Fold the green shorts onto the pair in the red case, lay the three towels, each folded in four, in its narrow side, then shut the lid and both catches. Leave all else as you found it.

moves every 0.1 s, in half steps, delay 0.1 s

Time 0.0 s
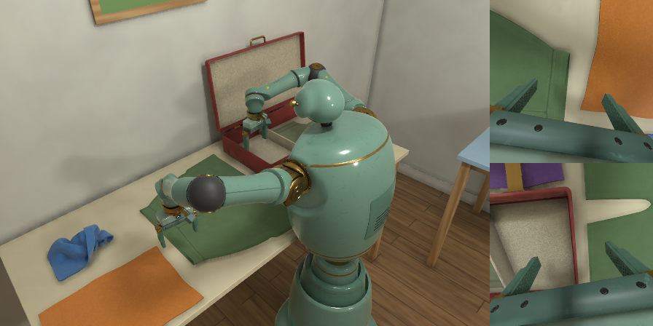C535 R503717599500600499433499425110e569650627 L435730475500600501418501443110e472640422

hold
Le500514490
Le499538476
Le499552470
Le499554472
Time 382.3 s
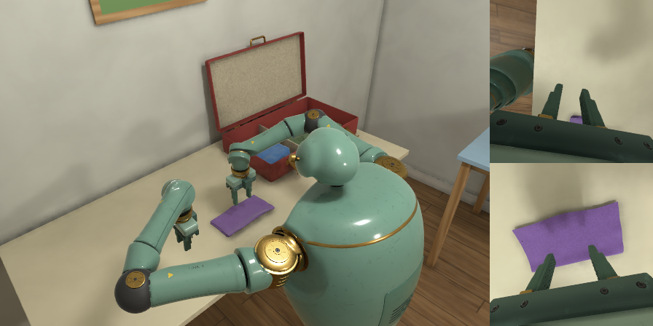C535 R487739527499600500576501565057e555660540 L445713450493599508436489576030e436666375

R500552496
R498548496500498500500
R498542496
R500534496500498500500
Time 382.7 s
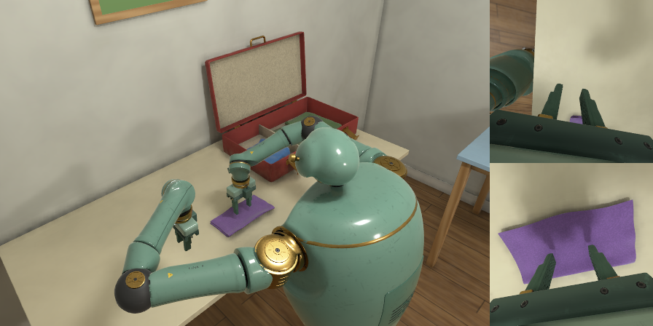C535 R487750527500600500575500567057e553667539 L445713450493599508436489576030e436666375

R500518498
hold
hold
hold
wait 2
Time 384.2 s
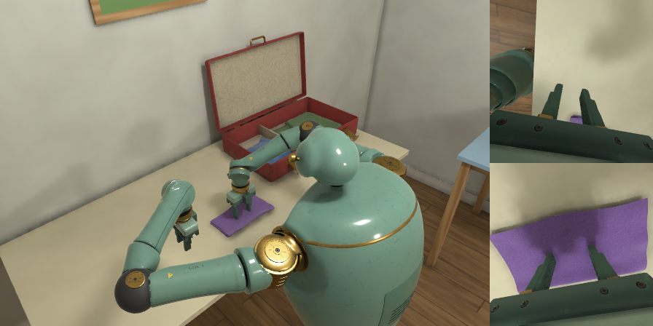C535 R487755526500600500574500567057e552670539 L445713450493599508436489576030e436666375

R502506500500500500497
R502506500
R500506500
R500506500
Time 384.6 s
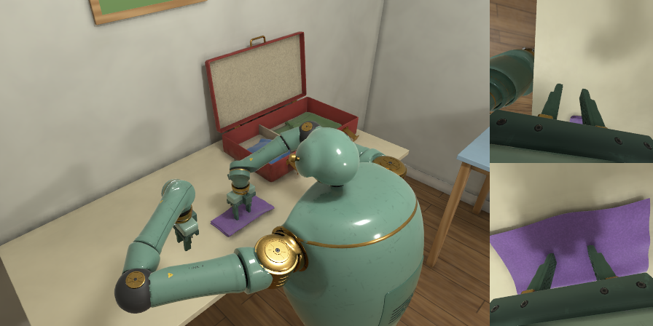C535 R487756526500600500574500567054e552671539 L445713450493599508436489576030e436666375

hold
R502506500
R502506500500500500503
hold
R502506500500500500490
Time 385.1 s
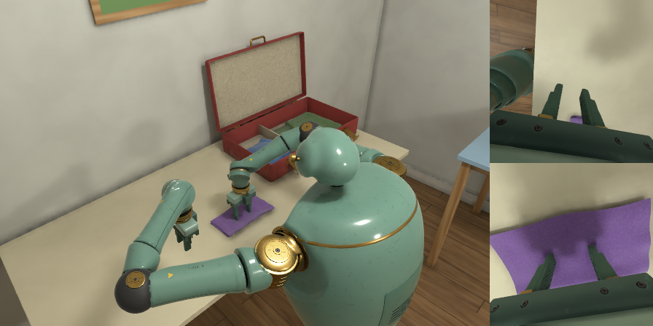C535 R487756526499600500574500567056e552671539 L445713450493599508436489576030e436666375

R502506500500500500490
hold
hold
R500506500500500498493
hold
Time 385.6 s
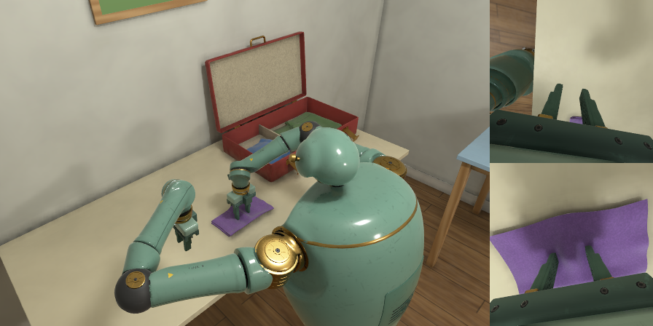C535 R487756526499600500574500567047e552671539 L445713450493599508436489576030e436666375

hold
R502508500
R502506500500500500492
hold
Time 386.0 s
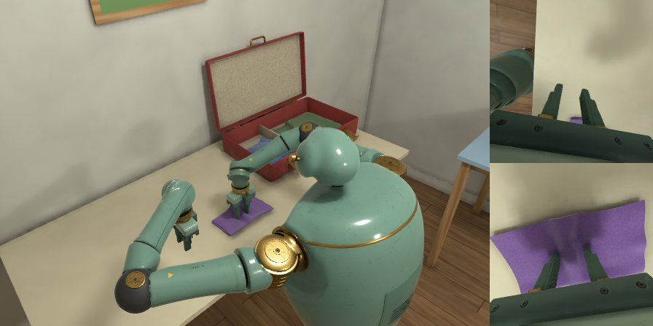C535 R486756526500600500574500567040e551671539 L445713450493599508436489576030e436666375

hold
hold
R502508500500500500493
hold
R502506500
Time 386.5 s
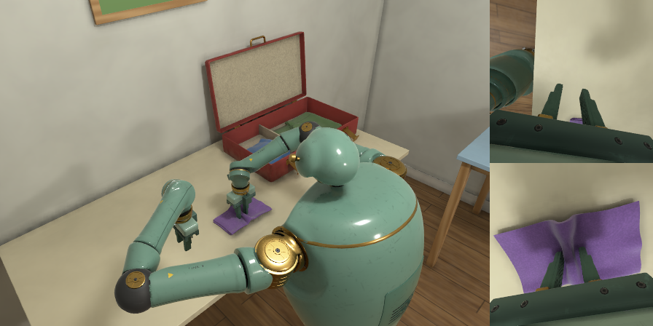C535 R486756526499600501574500567027e552671539 L445713450493599508436489576030e436666375

hold
R502506500500500498492
hold
hold
R502508500
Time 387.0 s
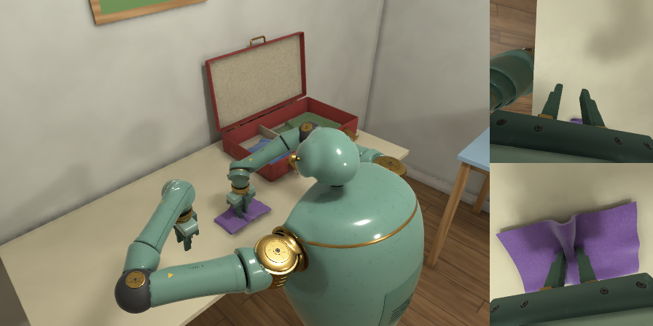C535 R486756526500600501574500567020e551671539 L445713450493599508436489576030e436666375

R502508500500500500490
R502506500500500500490
hold
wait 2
R502508500498500500490
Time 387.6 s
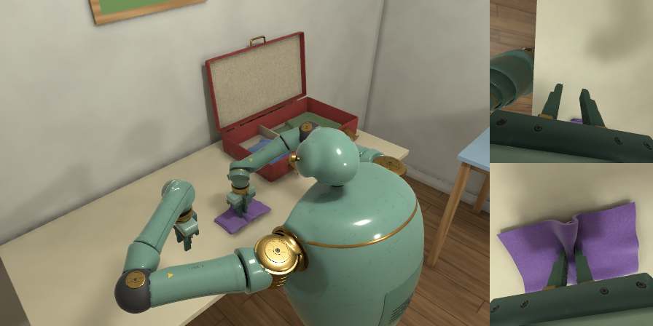C535 R486756526499600501574500568014e552671539 L445713450493599508436489576030e436666375

hold
R502506500500500500496
R502506500500500498494
R502506500500500498494
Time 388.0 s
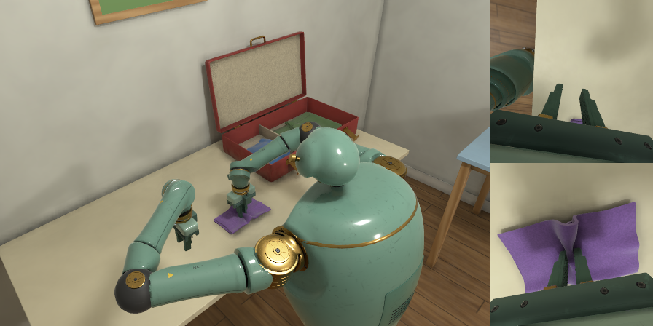C535 R486756526499600500574500567012e552671539 L445713450493599508436489576030e436666375

R502508500
hold
hold
R502506500
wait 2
R502498500
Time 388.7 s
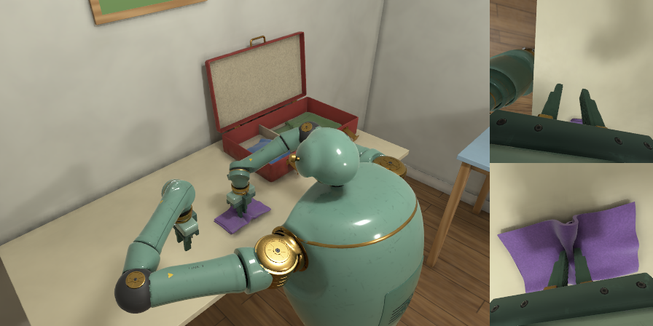C535 R486756526500600500574500567012e551671539 L445713450493599508436489576030e436666375

R502490500
R502484500500498500500
R502478500
R500474500500498500500
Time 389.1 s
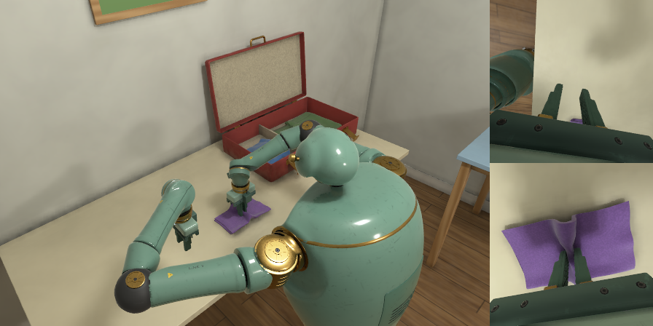C535 R487753526500600501573500568011e552669539 L445713450493599508436489576030e436666375

R500472500
R500472500500498500500
R500472500
R502470500500498500500
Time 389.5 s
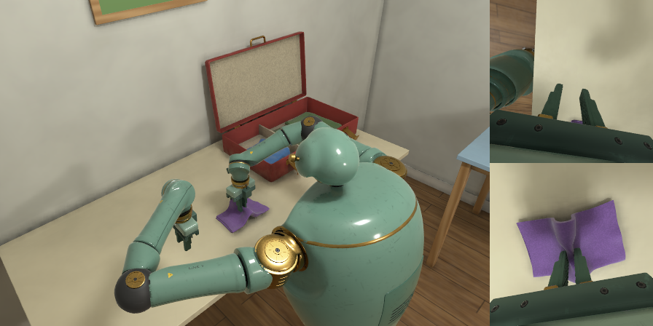C535 R487747526500600501572500569011e553666539 L445713450493599508436489576030e436666375

R502468500498496500500
R502468500
R500470500500498498500
R500468500
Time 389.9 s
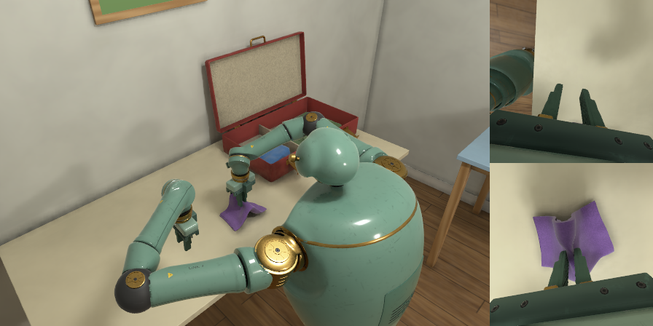C535 R487741526500600500571500570011e554662540 L445713450493599508436489576030e436666375

R500466500500496500500
R502466500
R502468500500498500500
R502468500500496500500
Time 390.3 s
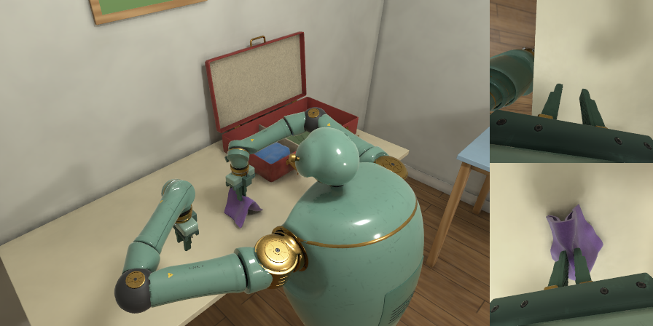C535 R487733526500600500570500572011e555657539 L445713450493599508436489576030e436666375

R502468500
R502468502500498500500
R502470502500496500500
R502472500
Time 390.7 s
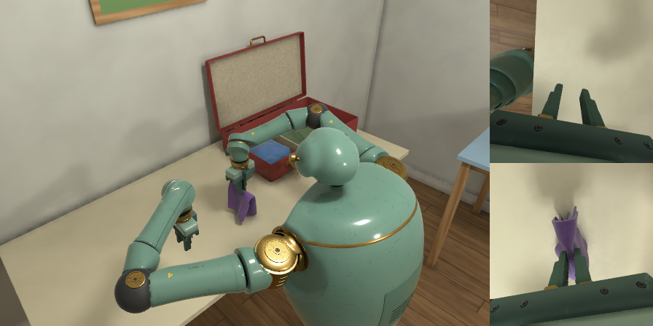C535 R487726527500600500568500573011e557653539 L445713450493599508436489576030e436666375

R502472500500494500500
R502472502500484498500
R504474504500472498500
R506474504502466500500
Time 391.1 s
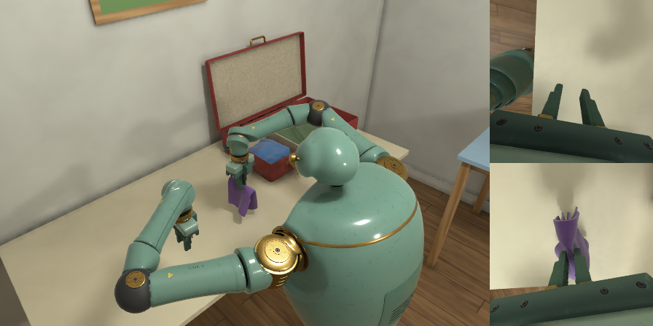C535 R488720527500600500558500581011e558649538 L445713450493599508436489576030e436666375

R508474504502464500500
R508476506500464500500
R510476508500464500500
R512478509502464500500
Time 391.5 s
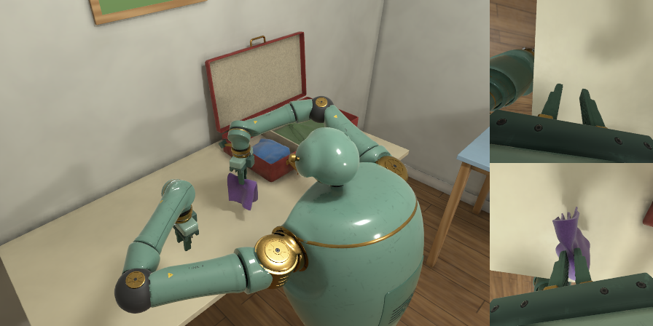C535 R489715529500600501537499593011e560646538 L445713450493599508436489576030e436666375

R514478509502466500500
R515478511500466498500
R515480511500466498500
R515480513502466500500
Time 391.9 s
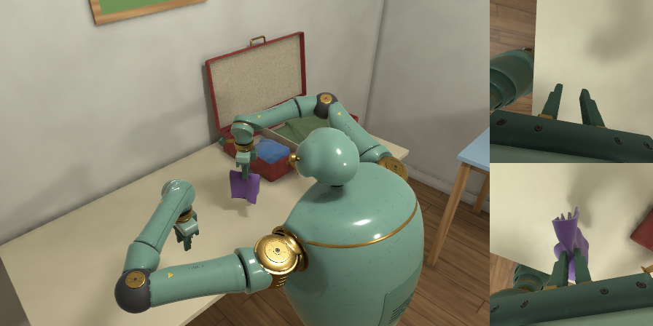C535 R492710531500600502510498599011e563643539 L445713450493599508436489576030e436666375

R515480513502468500500
R515482513500468500500
R517484513500470500500
R517484513502470500500
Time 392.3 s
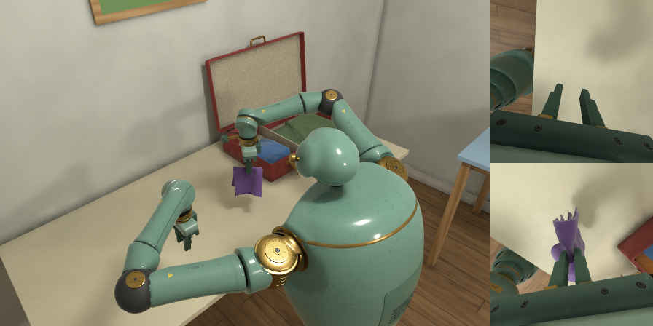C535 R495706534498600503485497599011e567641540 L445713450493599508436489576030e436666375

R517486513502472498500
R515488513500472498500
R515488513500474500500
R515488513500476500500
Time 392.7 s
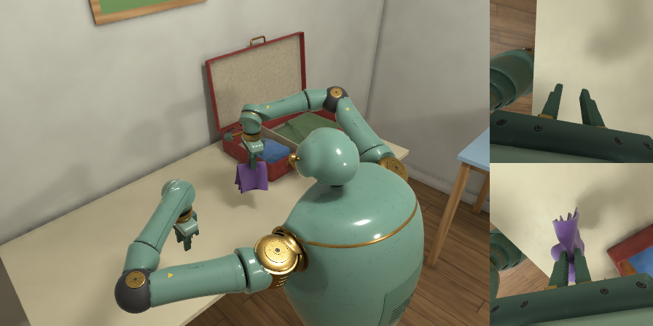C535 R499703537498600503464496593011e571639541 L445713450493599508436489576030e436666375

R515490511500476500500
R515492511502478500500
R513492511502478500500
R513492511500480500500
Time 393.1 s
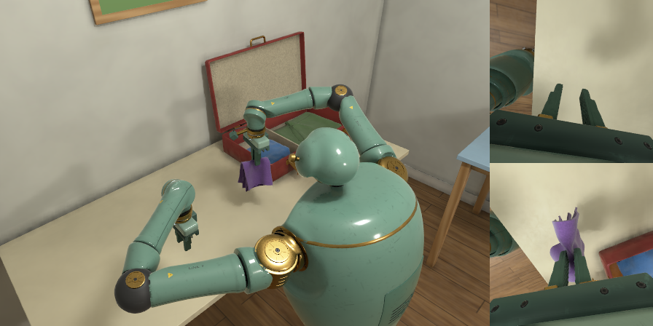C535 R502702540497600504448495585011e575638543 L445713450493599508436489576030e436666375

R513492511500482500500
R512494509500482498500
R510496506500484498500
R506498504
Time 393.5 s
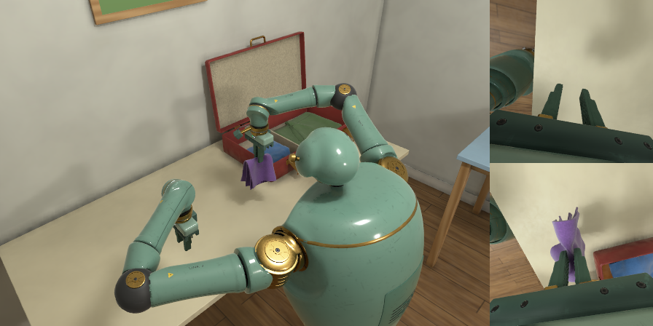C535 R505700542497600503436496577011e578638543 L445713450493599508436489576030e436666375

hold
hold
hold
hold
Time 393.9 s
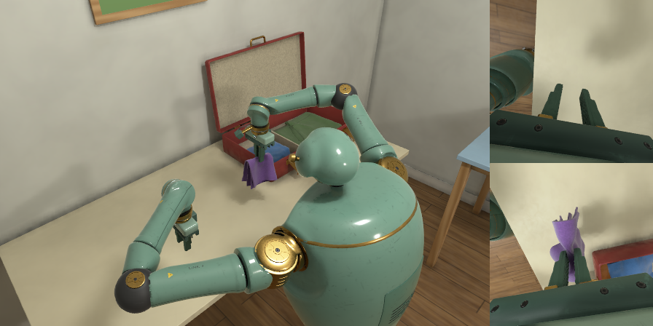C535 R505700542497600503435496575011e579637544 L445713450493599508436489576030e436666375

hold
hold
hold
hold
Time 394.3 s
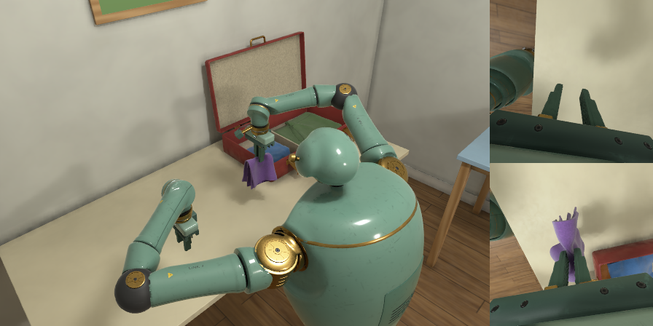C535 R505700542497600503435496575011e579637544 L445713450493599508436489576030e436666375

hold
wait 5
B502498500
B504494500
R502500502 B507491500
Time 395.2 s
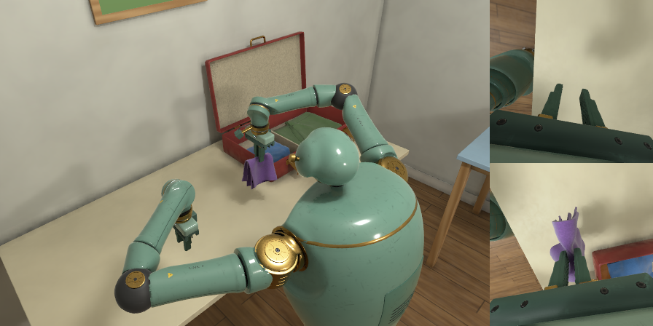C535 R505700543497600504435496576011e579637544 L445713450493599508436489576030e436666375

R504500502500498502500 B510487500
B512483500
R500500500500500500500 B515480500
B517477500
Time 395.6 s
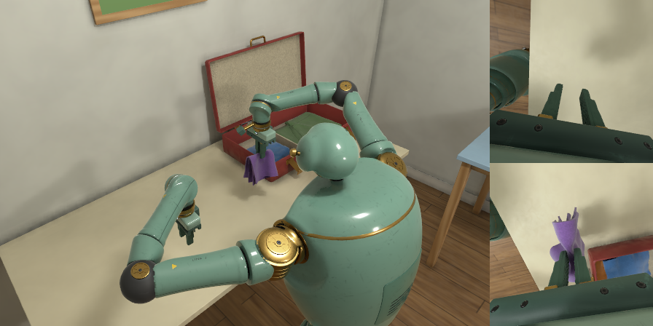C535 R507700550496600504434495575011e581638551 L446713457493599508436489576030e437666382

B519474501
B521472501
R502498500 B522469500
B523468500
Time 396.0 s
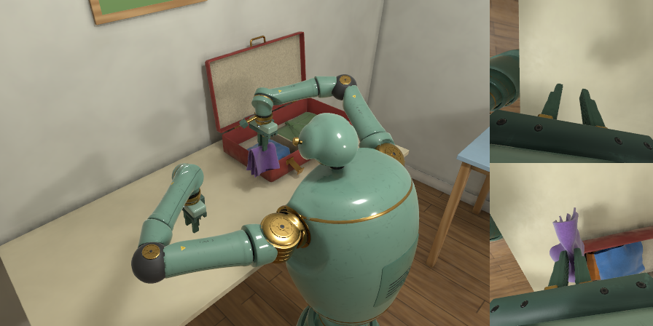C535 R510700563497600504434495575011e584638565 L449713470493599508436489576030e440666395

B524468500
B525466500
B524466500
B525466501
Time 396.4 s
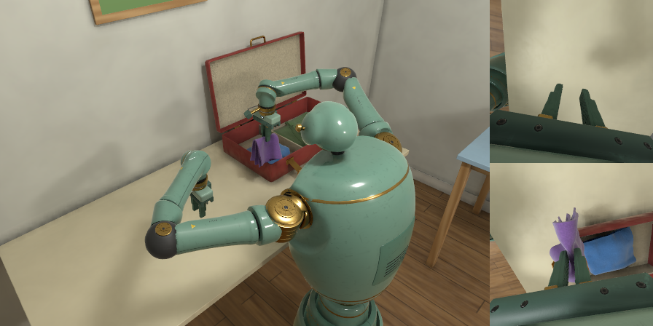C535 R514700581497600504434495575011e588637582 L453713488493599508436489576030e444666413

B524468501
B523468500
B522469500
B521472500
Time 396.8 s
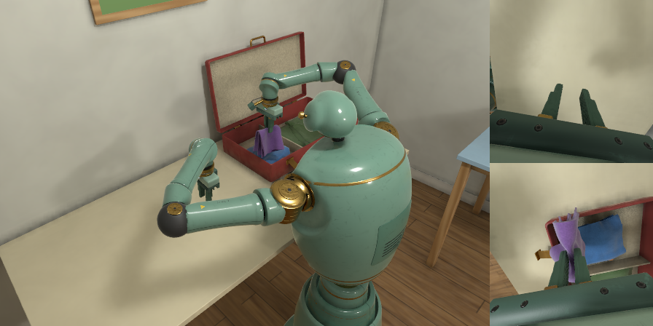C535 R517700598497600504434495575011e592637600 L457713506493599508436489576030e449666431

B519474500
L498500498 B517477500
B515480500
B513483500
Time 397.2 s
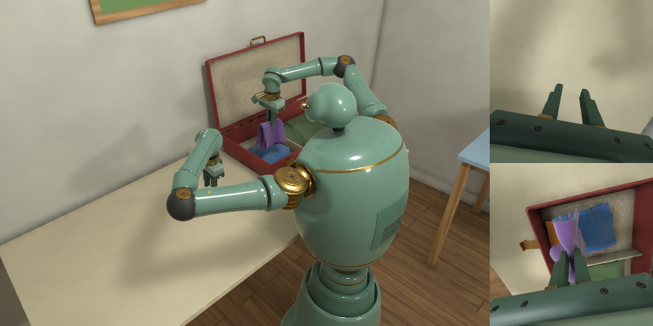C535 R521700613497600503434495575011e595637614 L460713520493599508436490576030e452666444

B510486500
B507490500
B504494500
hold
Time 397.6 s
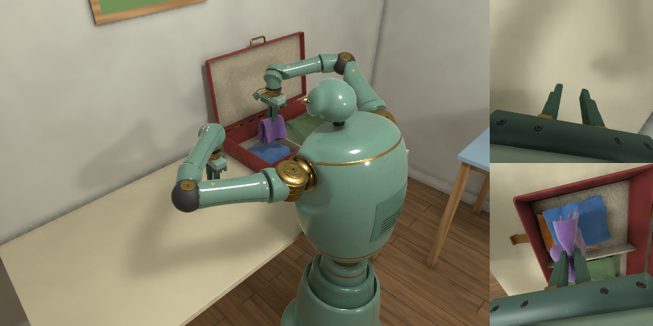C535 R522700620497600503434495575011e596637621 L462713527493599508436490576030e453666452

hold
hold
hold
hold
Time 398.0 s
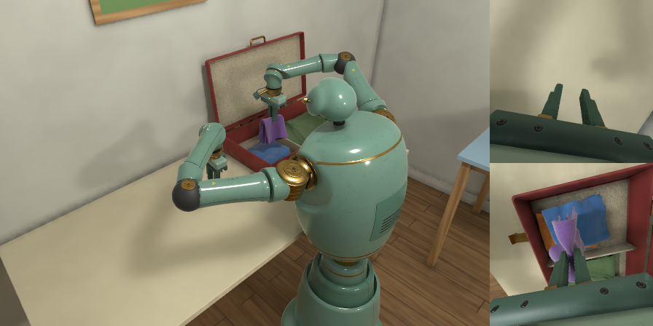C535 R523700621497600504434495575011e597637622 L462713528493599508436489576030e453666453

hold
hold
hold
hold
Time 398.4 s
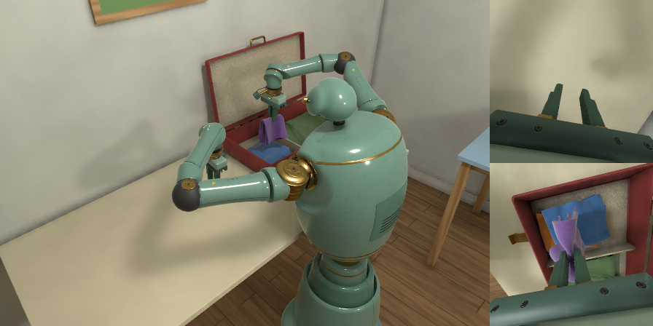C535 R523700621497600504434495575011e597637622 L462713528493599508436489576030e453666453

hold
hold
hold
hold
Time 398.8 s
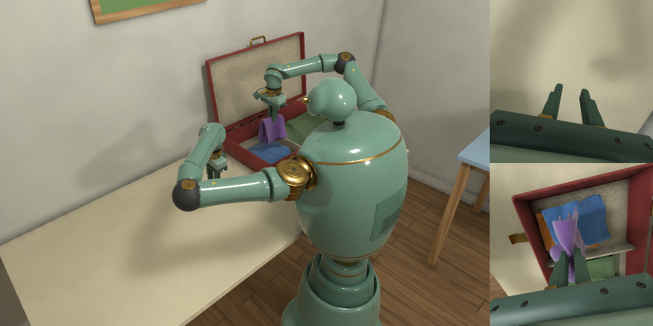C535 R523700621497600504434495575011e597637622 L462713528493599508436489576030e453666453

hold
hold
hold
hold
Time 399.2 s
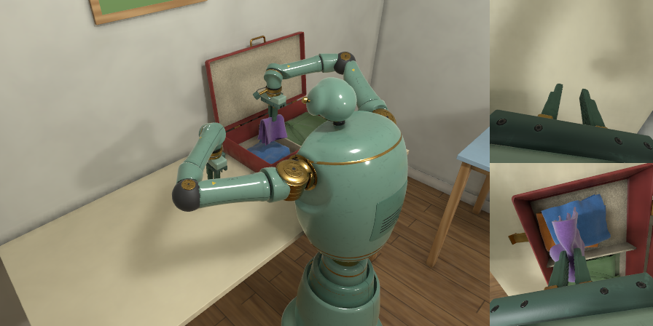C535 R523700621497600504434495575011e597637622 L462713528493599508436489576030e453666453

hold
hold
R487500515502500502500
R474502533504500502500
R468506540504500504500
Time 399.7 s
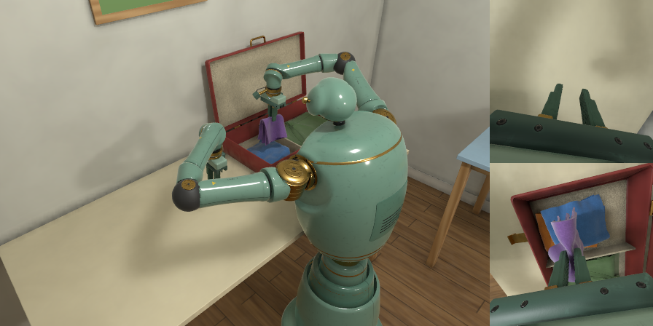C535 R521700622496600504434494575011e596638622 L462713528493599508436489576030e453666453

R466506542506500504500
R466506542508500504500
R464508542508500506500
R464512544508500506500
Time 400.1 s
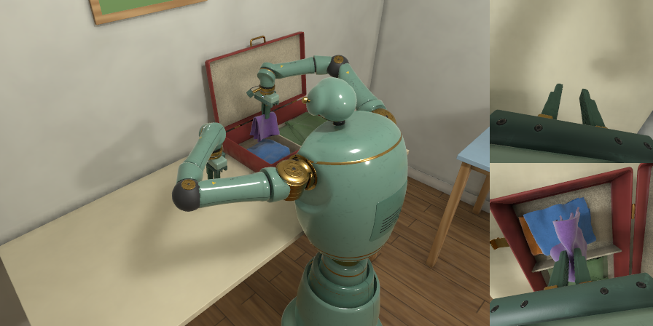C535 R514702631494600507434491575011e589641621 L462713528493599508436489576030e453666453

R466514542508500506500
R468516538508500506500
R470516537508500508500
R474520531508500508500
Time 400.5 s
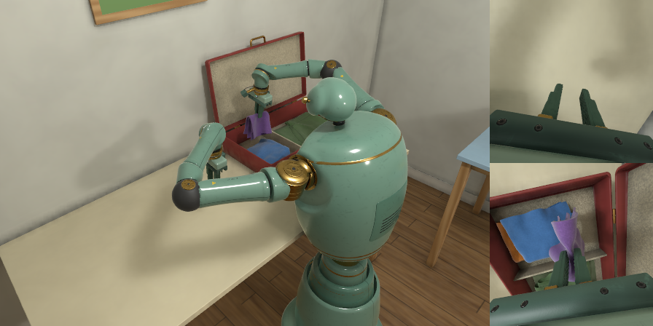C535 R506705640490599512435484574011e583645620 L462713528493599508436489576030e453666453

R479520527510500508500
R485522517510500506500
R492524510510500506500
R498532502508500508500
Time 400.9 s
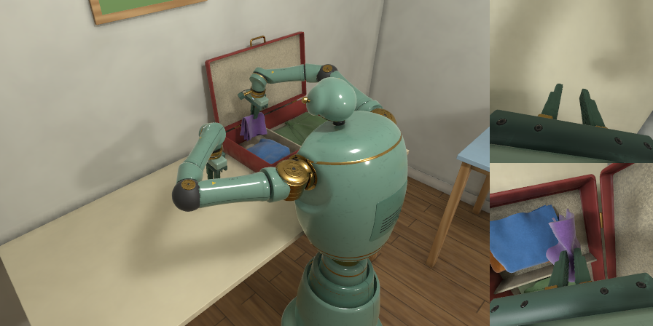C535 R501710646484597518436476573011e580650620 L462713528493599508436489576030e453666453

R504536496508500508500
R506538492508500506500
R511538489508500506500
R513534485506500506500
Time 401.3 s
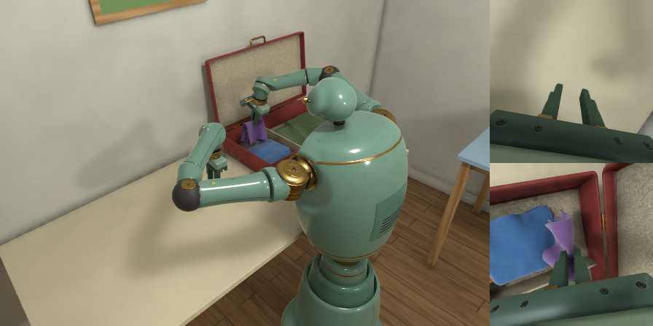C535 R501718646479595524438468572011e584652623 L462713528493599508436489576030e453666453

R517528483506500504500
R519524477506500504500
R521522473506500504500
R523522471506500504500
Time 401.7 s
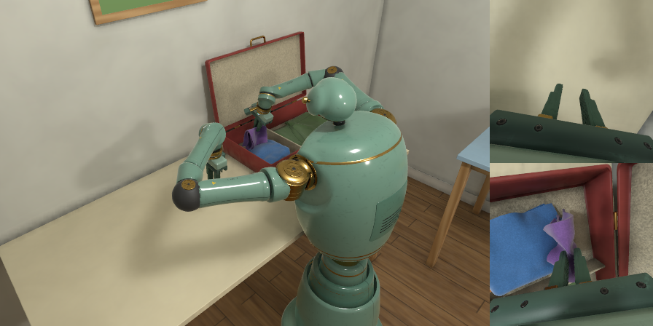C535 R505725642475593528439462570011e588653626 L462713528493599508436489576030e453666453

R525520471504500504500
R526520469504500504500
R525518471504500504500
R523518473504500504500
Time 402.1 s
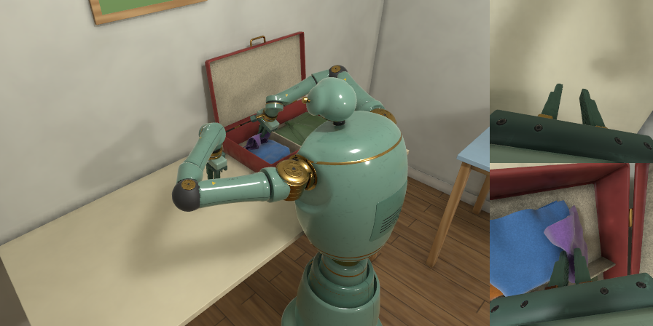C535 R510729635472590532441457568011e593653627 L462713528493599508436489576030e453666453

R521516475504500502500
R521516475504500502500
R521514475
R521514477502500502500
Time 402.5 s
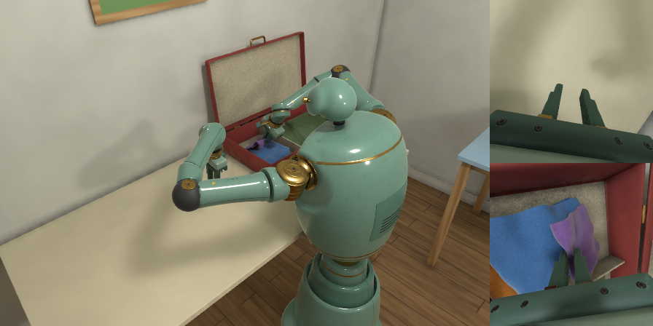C535 R515733630469589535442454567011e595654628 L462713528493599508436489576030e453666453

R519512479502500502500e504496500
R517510479502500502500
R517510479
R517510481502500500500
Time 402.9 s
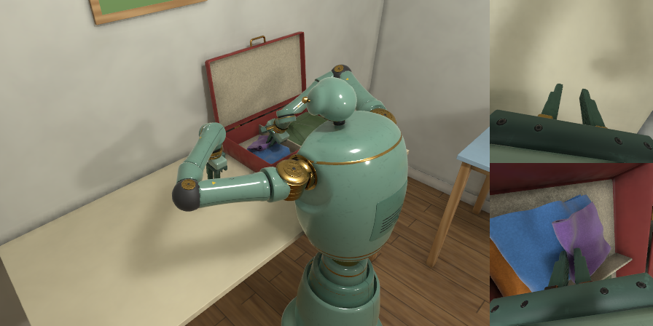C535 R519736625468587536443452566011e596653629 L462713528493599508436489576030e454666453

R515508483502500502500
R513506485502500502500
R513506487
R508504490
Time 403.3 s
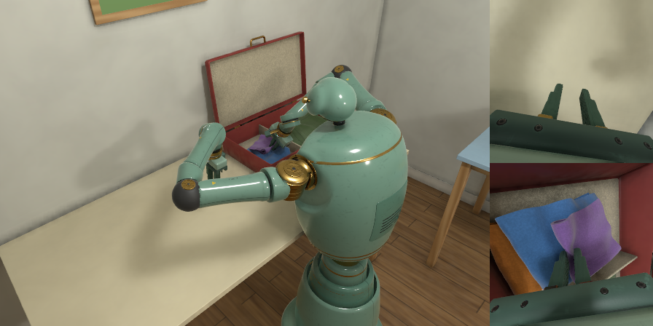C535 R523738621467586538443450565011e597654629 L462713528493599508436489576030e453666453

R502500496500500500500
hold
hold
R500500500500500500523
hold
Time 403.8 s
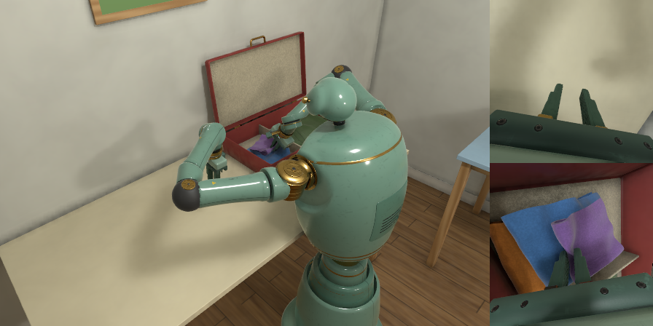C535 R523738620467586538443450565011e597654629 L462713528493599508436489576030e453666453

hold
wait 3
R502498498
R504496496
R504494494
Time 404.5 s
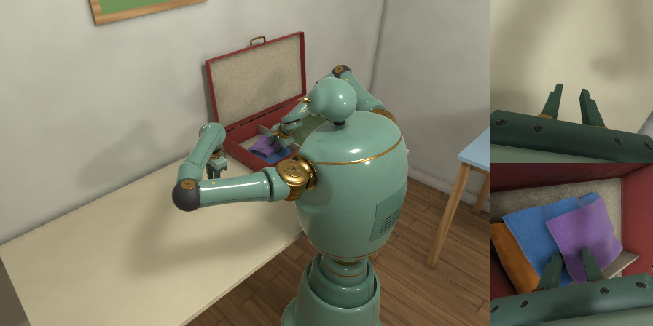C535 R524738620467586538443450565034e597654629 L462713528493599508436489576030e454666453

R506490492498500498500
R508484490
R508478490
R506474490498500498500
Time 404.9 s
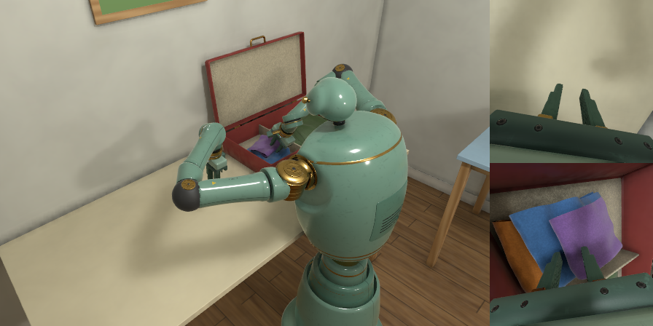C535 R525736619468587537443451565034e598652629 L462713528493599508436489576030e453666453

R506470492
R508464494502500500500
R510456498504500502500
R510448500504500504500
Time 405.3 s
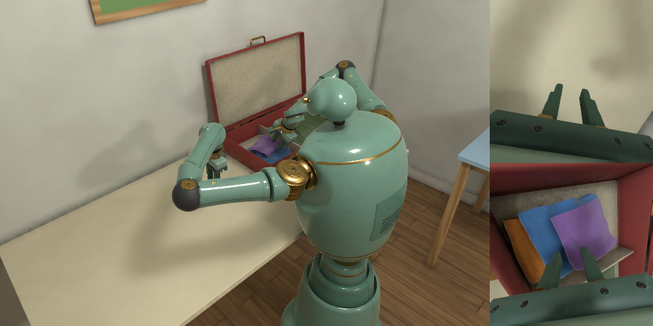C535 R527730617468587537442451565034e600648628 L462713528493599508436489576030e453666453

R510442504504500504500
R512436507
R514432507504500502500
R514430509504500504500e537462484
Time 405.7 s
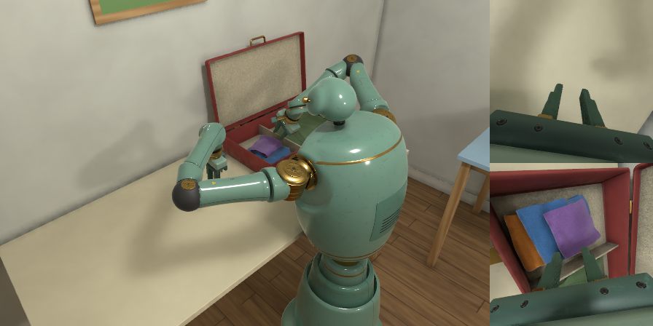C535 R529717618466585539444448564034e607641627 L462713528493599508436489576030e454666453

R513432511504502502500
R511436511504502502500
R509442510
R510454508502500502500
